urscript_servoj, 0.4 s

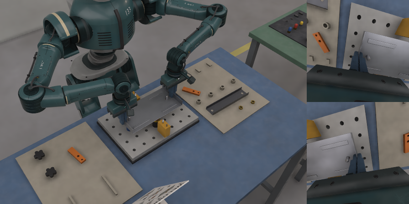R joints 82 46 -89 119 -97 88 73, 382 -157 955, 0 0 -100, 0 -100 0, 1. L joints 91 36 -100 116 87 -81 80, 382 105 953, -1 0 -100, 0 -100 0, 1. Torso joints 429. Base. Camera 1122 -622 1971, -53 45 -72, 62 78 3
servoj([1.4385, 0.8044, -1.5592, 2.0837, -1.6902, 1.5431, 1.2773]) # right
rq_move(252) # right
servoj([1.5935, 0.6239, -1.7408, 2.0201, 1.5261, -1.4197, 1.3992]) # left
rq_move(252) # left
set_torso([0.429])
set_base([0.000, 0.000, 0.0000])

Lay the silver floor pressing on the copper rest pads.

servoj([1.4378, 0.8044, -1.5587, 2.0812, -1.6881, 1.5430, 1.2750]) # right
rq_move(222) # right
servoj([1.5911, 0.6274, -1.7415, 2.0239, 1.5189, -1.4137, 1.4005]) # left
rq_move(222) # left
